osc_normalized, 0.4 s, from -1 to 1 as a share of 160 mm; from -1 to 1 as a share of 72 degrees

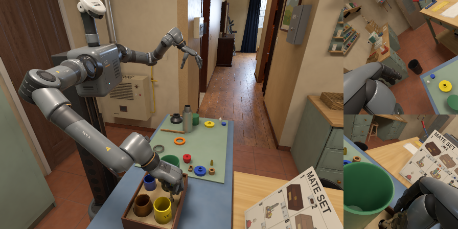R 517 -544 123, 0 5 -100, 100 -8 -1, 10, tips 17 30 123, 24 56 125, 6 56 125, -13 40 59. L 566 215 377, 0 0 -100, -100 0 0, 96, tips 17 13 122, 29 -106 123, 6 -107 125, -18 -107 121. Base. Camera 589 -1009 663, -12 88 -46, 99 11 -4

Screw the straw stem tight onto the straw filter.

[-0.036, -0.006, 0.011, 0.001, -0.010, 0.242, 0.51, 0.000, -0.043, 0.001, 0.007, 0.057, 0.001, 0.000, 0.067, -0.001, 0.001, 0.000, 0.015, 0.000, 0.000, 0.000, 0.000, 0.000, 0.000, -1.00, 0.000, 0.000, 0.000, 0.000, 0.000, 0.000, 0.000, 0.000, 0.000, 0.000, 0.000, 0.000, 0.000, 0.000, 0.000]
